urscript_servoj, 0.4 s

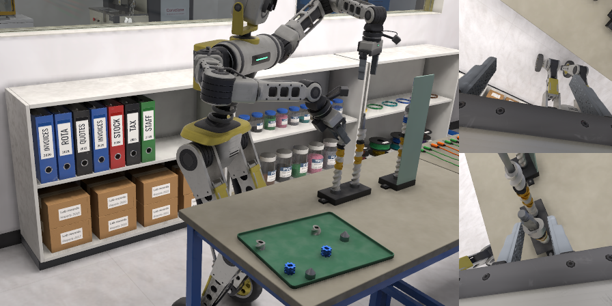R joints 92 53 -97 117 -97 43 8, 461 -78 211, 35 57 -75, 85 -52 0, 36. L joints -19 126 29 109 124 -84 32, 378 317 332, 0 0 -100, 0 -100 0, 110. Torso joints 399. Base. Camera 1030 -1572 741, -51 78 -36, 83 56 4
servoj([1.6019, 0.9168, -1.7008, 2.0399, -1.7002, 0.7434, 0.1480]) # right
rq_move(171) # right
servoj([-0.3300, 2.2049, 0.4975, 1.9045, 2.1636, -1.4613, 0.5637]) # left
rq_move(0) # left
set_torso([0.399])
set_base([0.000, 0.000, 0.0000])

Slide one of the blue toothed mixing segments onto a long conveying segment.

servoj([1.6522, 1.1096, -1.7079, 2.1004, -1.6152, 0.7683, 0.0649]) # right
set_base([0.000, 0.000, -0.0001])
